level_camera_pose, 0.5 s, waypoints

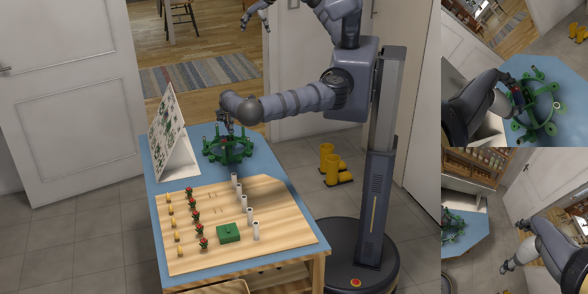R 104 681 2014, 0 100 0, -93 0 36, 96, tips 15 -12 123, 21 106 124, 4 106 125, -13 107 122, -28 104 102. L -39 1028 1763, 0 100 -1, 20 -1 -98, 43, tips 14 -18 124, 23 -76 125, 6 -76 125, -10 -43 56, -22 -42 51. Base. Camera 1161, -4 54 84, 100 8 0
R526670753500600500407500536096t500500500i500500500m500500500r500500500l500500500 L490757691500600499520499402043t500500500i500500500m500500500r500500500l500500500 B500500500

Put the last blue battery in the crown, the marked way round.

L491761693500600500515500401028t502483497i499509499m501509498r500501500l501501501
